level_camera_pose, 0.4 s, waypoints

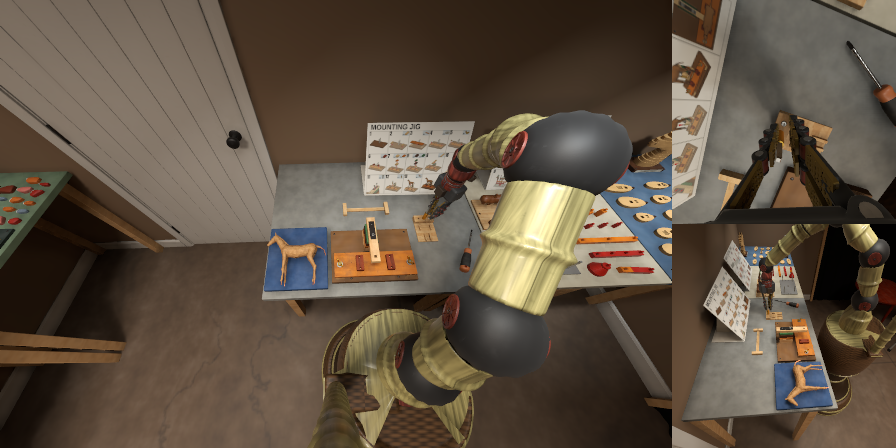R 389 739 507, 0 100 0, 41 0 -91, 17. Base. Head 0 58. Camera 806, 0 85 52, 100 0 0
R597685377500600500541500409017 B500500500 E500500

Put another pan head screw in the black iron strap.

R597692377500600500541500409017
